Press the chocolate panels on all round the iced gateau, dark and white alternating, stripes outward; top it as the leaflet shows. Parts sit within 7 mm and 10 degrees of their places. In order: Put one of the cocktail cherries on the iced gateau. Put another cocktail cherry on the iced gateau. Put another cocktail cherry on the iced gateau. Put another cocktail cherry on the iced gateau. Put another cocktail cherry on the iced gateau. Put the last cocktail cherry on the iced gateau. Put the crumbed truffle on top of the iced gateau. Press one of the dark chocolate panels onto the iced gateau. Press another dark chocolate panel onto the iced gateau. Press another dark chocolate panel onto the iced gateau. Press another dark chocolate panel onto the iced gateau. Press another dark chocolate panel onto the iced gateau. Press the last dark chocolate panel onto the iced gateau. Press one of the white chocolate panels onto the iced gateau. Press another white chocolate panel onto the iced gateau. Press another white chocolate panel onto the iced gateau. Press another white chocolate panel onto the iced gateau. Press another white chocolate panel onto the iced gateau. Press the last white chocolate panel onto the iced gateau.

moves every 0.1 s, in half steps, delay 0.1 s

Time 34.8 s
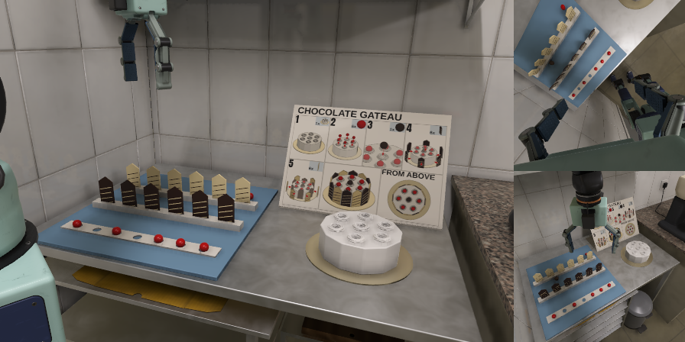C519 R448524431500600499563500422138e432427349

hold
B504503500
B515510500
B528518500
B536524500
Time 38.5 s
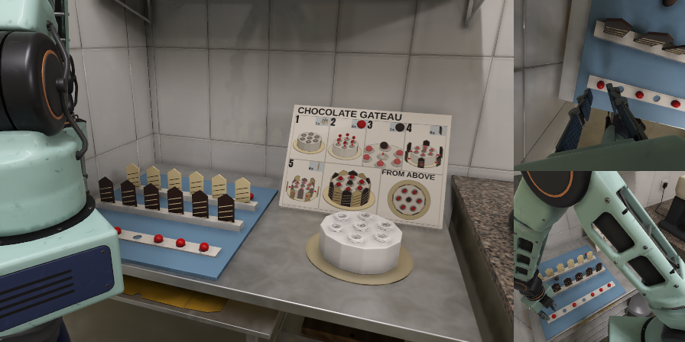C519 R394595452500600500598500522035e420451411

R505538503
R503540503
R502536500
R500526500
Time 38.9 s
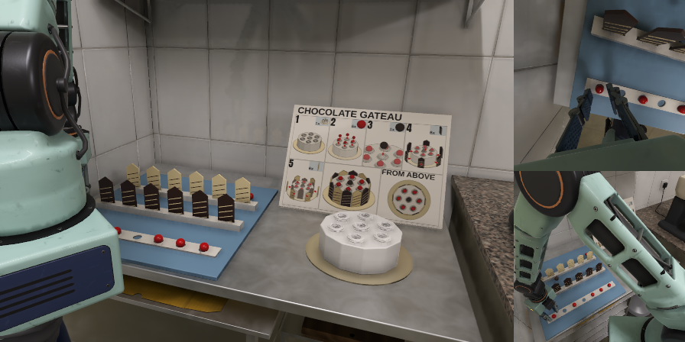C519 R395602452500600500598500521035e419455414

R500518500
R500510500
hold
hold
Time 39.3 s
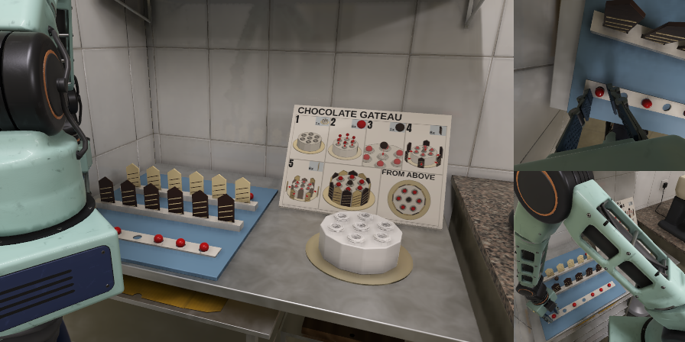C519 R395605452500600500598500522035e418458416

hold
R500500500500500500483
hold
hold
hold
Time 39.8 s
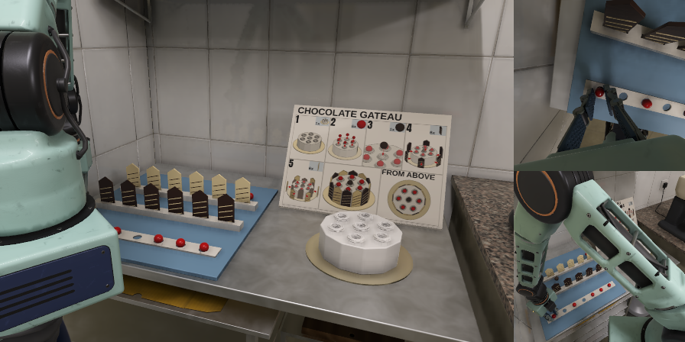C519 R395605452500600500598500522020e418458416

R506486499
R516460499
R546446497
R583452493
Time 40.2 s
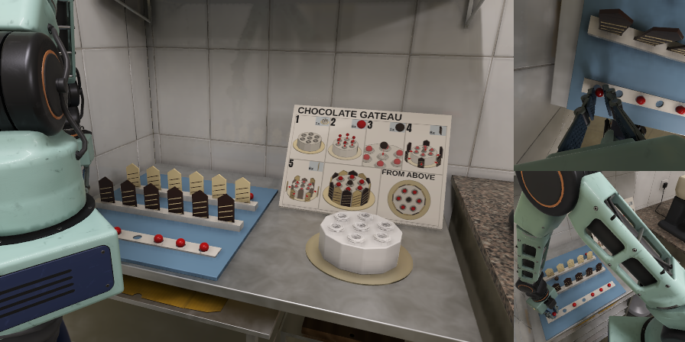C519 R397600452500600500598500522019e420455414

R610464493
R620474493
R624482492
R623486489
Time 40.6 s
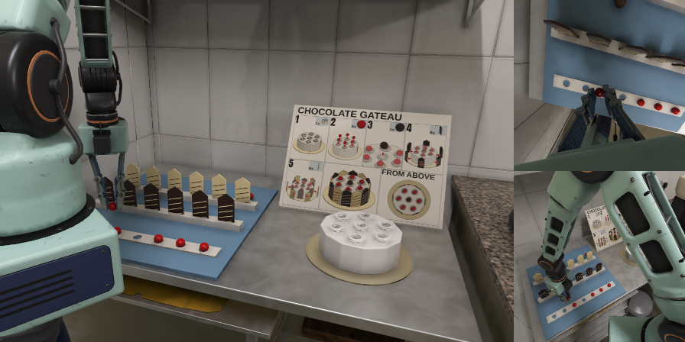C519 R421592450499600500598501522019e435448408

R622486491500500498500
R622486491
R621488491
R622486491
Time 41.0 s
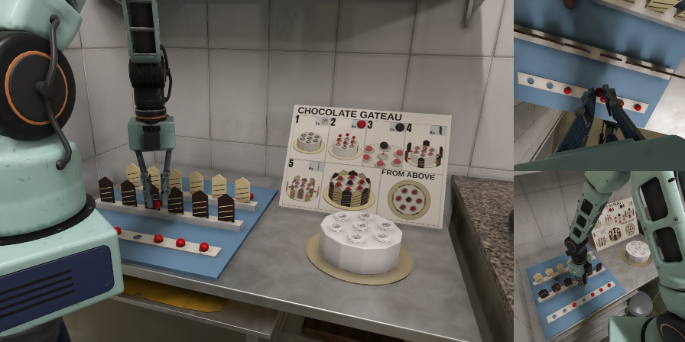C519 R448589448499600500598501522019e451445402

R622486491
R621486491498500498500
R622486491
R622488491
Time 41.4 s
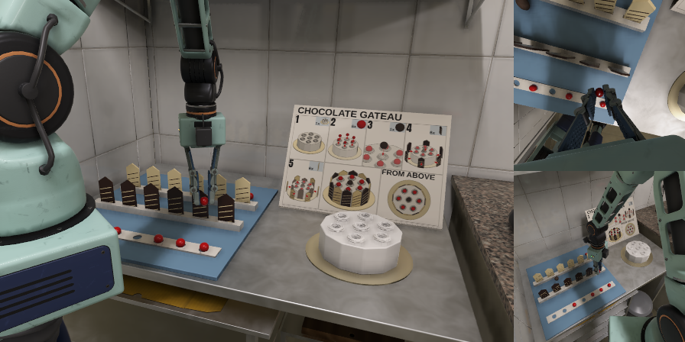C519 R475586446500600500598500522019e465445396

R622488491
R625486490
R621486491
R622486491
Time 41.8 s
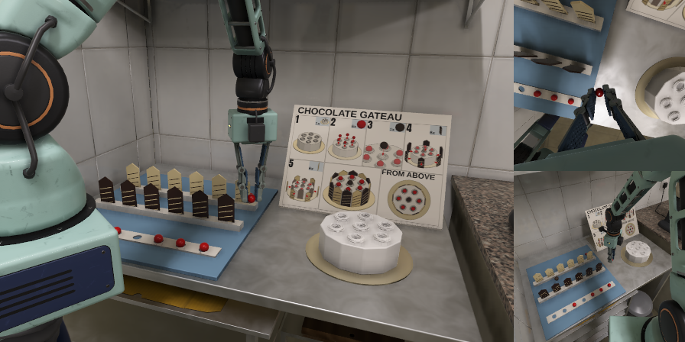C519 R501583444499600500598501522019e478448390

R622486491
R621488491
R622490491
R622492491
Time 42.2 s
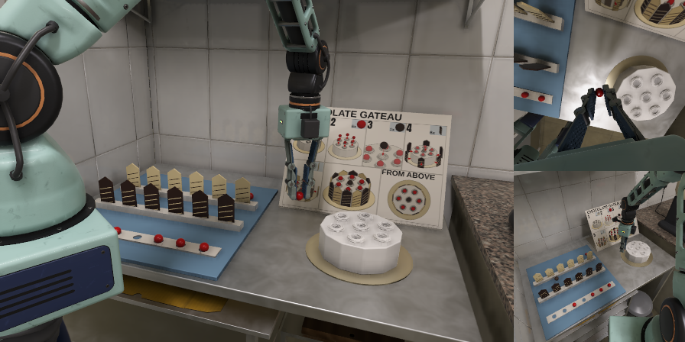C519 R528580442499600500598501522019e489454386

R608498492
R583506493
R550508496
R520504500
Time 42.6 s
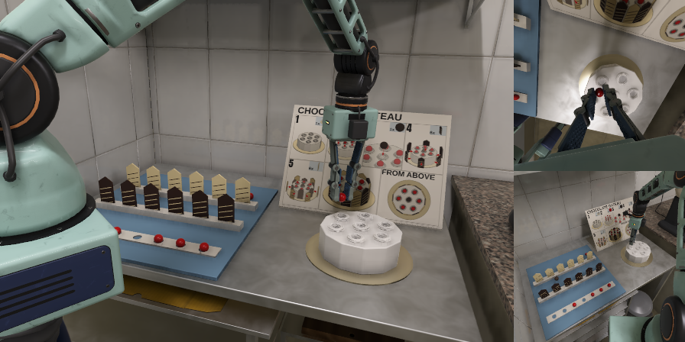C519 R549581440499600500598501522019e499464385

hold
hold
hold
R496498507
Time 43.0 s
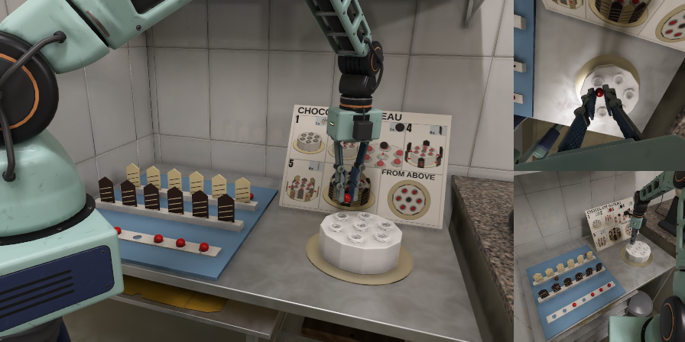C519 R550581440500600500598500522019e500465385

R493498515
R495498513
hold
hold
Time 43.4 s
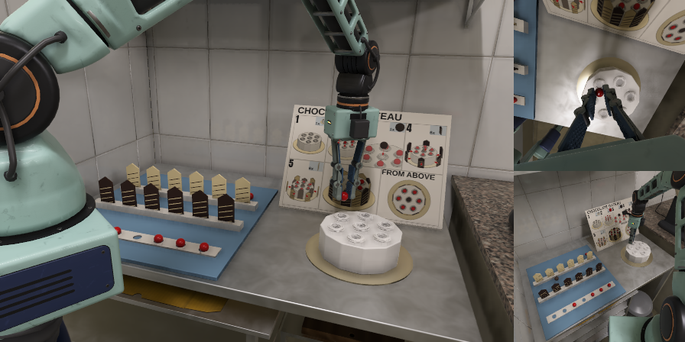C519 R550580443500600500598500522019e500465386

hold
R500520498
R500540498
R500546498
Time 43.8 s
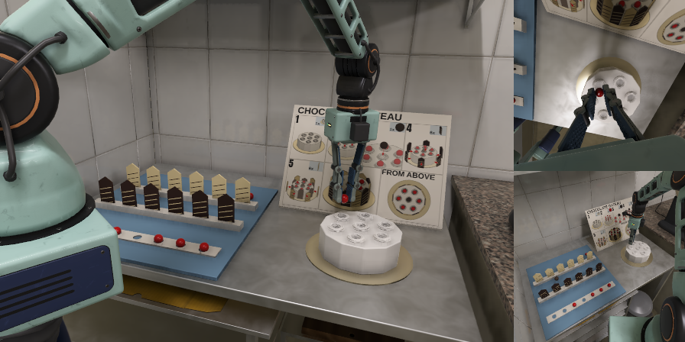C519 R550583442500600500598500522019e500466386

R500540500
R500528500
R500518500
R502508498
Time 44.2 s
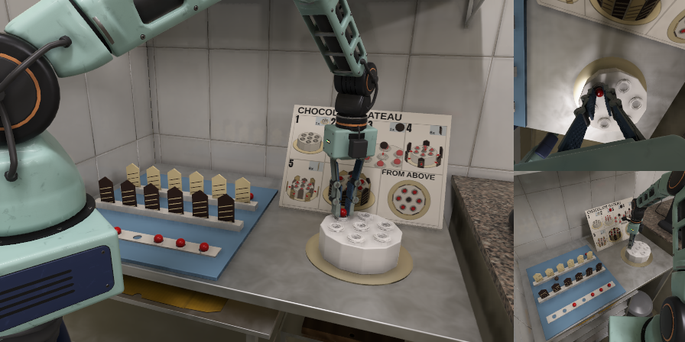C519 R550591442500600500598500522019e502471388

hold
hold
R500500500
hold
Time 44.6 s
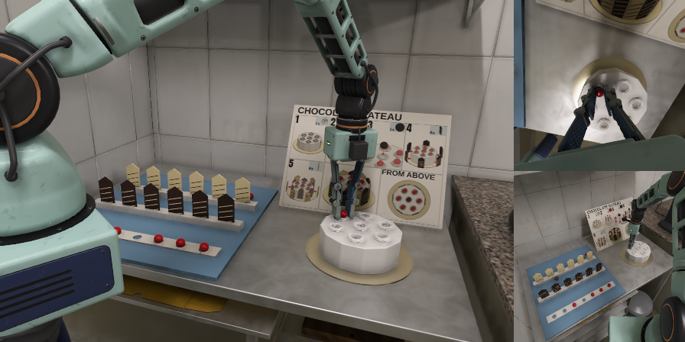C519 R550591442500600500598500522019e502471388

R500500500500500500515
hold
hold
hold
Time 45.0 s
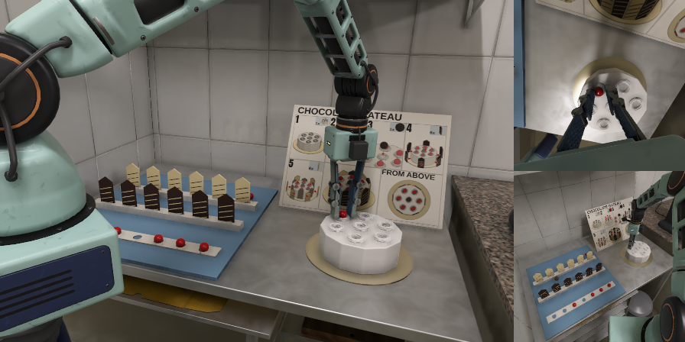C519 R550591442500600500598500522032e502471388

hold
hold
R497468503
R489442512500504500500
R458450542500512500500
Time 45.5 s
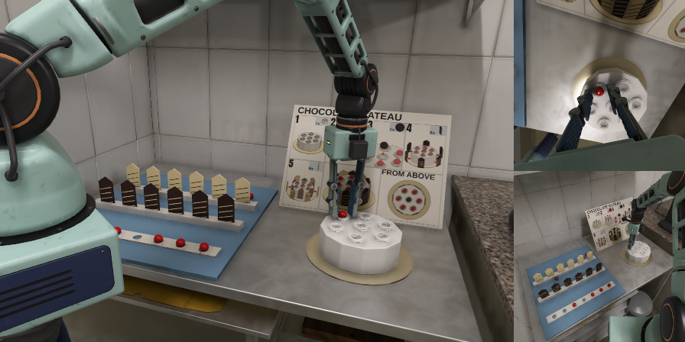C519 R550587443500600500598500521034e500467387

R427484576500520500500
R413506594498524500500
R413512594500526500500
R412516596500526500500
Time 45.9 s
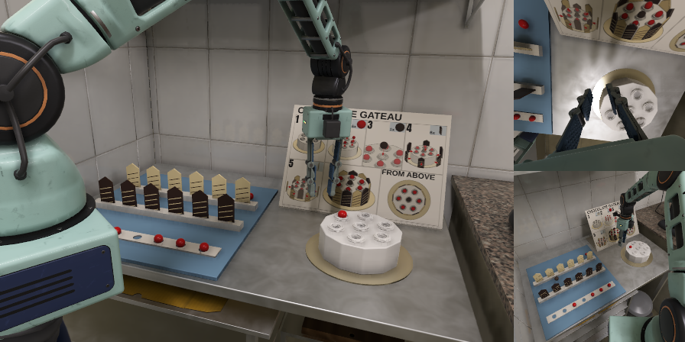C519 R537583456500600500600500509034e494466395

R413518594500524500500
R410520595502524500500
R413520594502526500500
R413522592502526500500
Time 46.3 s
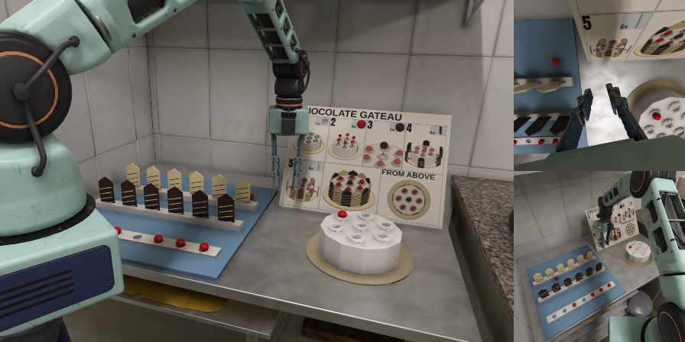C519 R518587477500600500599500490034e484472410

R418524587500522500500
R431526573502518500500
R452526551502514500500
R479516524
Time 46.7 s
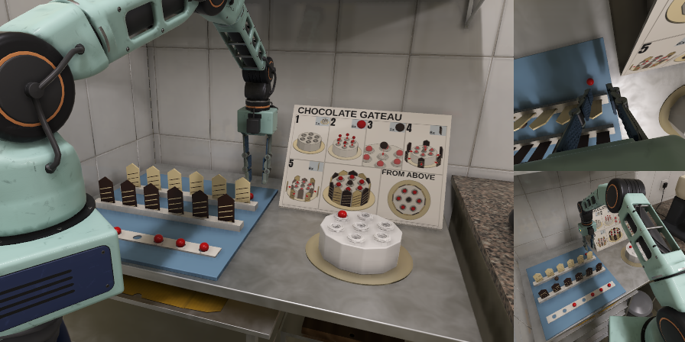C519 R500592495500600499596500473034e474482422

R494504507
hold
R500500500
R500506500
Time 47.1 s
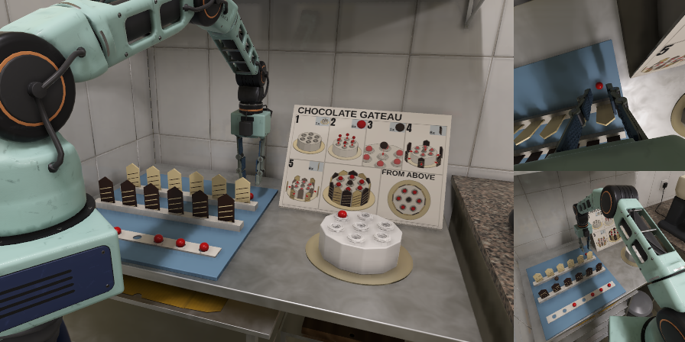C519 R497594498500600500595500470034e472485424

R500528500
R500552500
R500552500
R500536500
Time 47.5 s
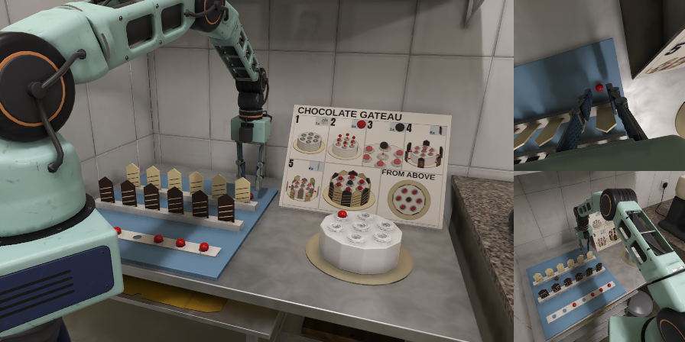C519 R497600499500600500595500470034e472489425

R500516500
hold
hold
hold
